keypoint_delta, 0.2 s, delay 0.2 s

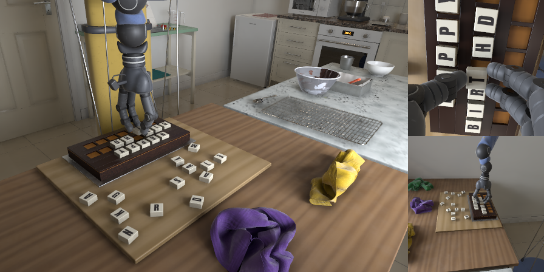R -174 391 803, 2 100 -2, -77 2 64, 24, tips 0 -23 177, 15 23 178, -15 24 178. Base. Camera 475, 2 46 89, 100 -4 0

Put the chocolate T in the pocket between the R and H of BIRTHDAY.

R496501501486501509510500492t500505498i500496499m500496499 B500500499
